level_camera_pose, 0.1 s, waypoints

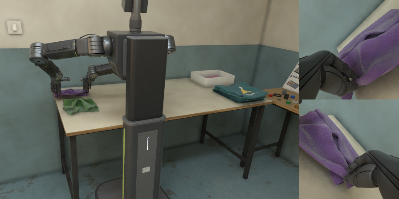R -429 614 1719, -3 100 5, -56 -6 83, 2, tips 14 45 103, 17 60 105, 3 60 105, -11 55 102, -23 57 92. L -606 614 1648, -2 100 5, 40 6 -92, 0, tips 13 -30 105, 23 -41 105, 3 -43 106, -11 -38 102, -23 -40 91. Base. Camera 658, 2 36 93, 100 -6 0
R393653680497600505444494583002t500500500i500500500m500500500r500500500l500500500 L348654662498600505540506408000t500500500i500500500m500500500r500500500l500500500 B500500500

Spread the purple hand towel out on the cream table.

R396639681497600504443495582000t502514492i500490497m500495499 L351640663498600505539505408000t502474489i494511495m501507497r500499500l500499501
